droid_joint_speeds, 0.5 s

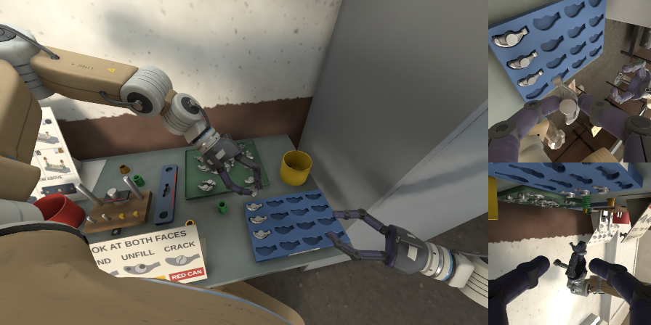R joints 76 58 -116 114 9 27 -31, 339 -91 949, 9 98 -18, -100 9 0, 39, tips 0 -28 146, 0 27 146. L joints 114 53 -120 125 -28 18 -81, 334 119 980, -1 -72 -70, 37 -65 67, 16, tips 0 16 146, 0 -16 146. Torso joints 478. Base. Head 25 47. Camera 95 33 1346, 62 29 -73, 42 -91 0

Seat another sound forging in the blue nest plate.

[0.00, 0.00, 0.00, 0.00, 0.00, 0.00, 0.00, 0.68, 0.000, 0.000, 0.000, 0.000, 0.000, 0.000, 0.13, -0.55, 0.02, 0.15, -0.25, -0.34, -0.49, 1.00, 0.000, 0.000, 0.000, 0.000, 0.000, 0.000, 0.001, 0.000, 0.000, 0.000, 0.00, 0.00]
